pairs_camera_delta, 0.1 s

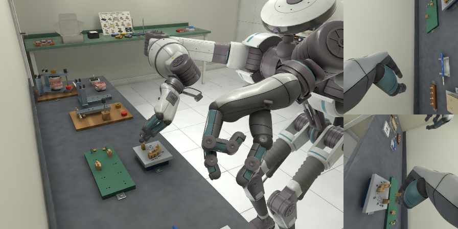R -87 64 830, -67 70 27, 0 36 -93, 1, tips 21 43 153, 24 74 155, 9 55 82. L 91 89 415, -25 93 -29, 96 19 -21, 10, tips 21 -36 153, 23 -80 155, 9 -55 93. Base. Camera 527, 0 -90 -44

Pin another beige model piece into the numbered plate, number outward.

R: position x=+12 y=+4 z=+24 rotation rx=+0.6 ry=-7.8 rz=-4.8 grip=-1 thumb thumb_x=+1 thumb_y=+7 thumb_z=-2 index index_x=+1 index_y=-7 index_z=-2 middle middle_x=+0 middle_y=+0 middle_z=+0 | L: position x=+0 y=+1 z=+0 rotation rx=+0.0 ry=+0.0 rz=-0.1 grip=-1 thumb thumb_x=+0 thumb_y=+0 thumb_z=+0 index index_x=+0 index_y=+0 index_z=+0 middle middle_x=+0 middle_y=+0 middle_z=+0 | base forward=+0 left=+0 turn_left=+0.0
